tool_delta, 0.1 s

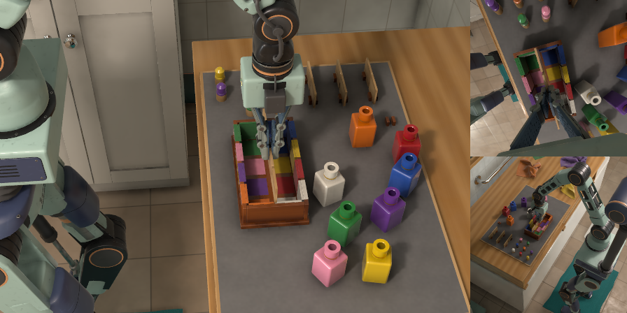R 57 941 837, 1 100 -3, 100 -1 8, 3. Base. Camera 1037, 0 76 65, 100 0 0

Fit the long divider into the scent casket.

R499500503500503500497 B500500500
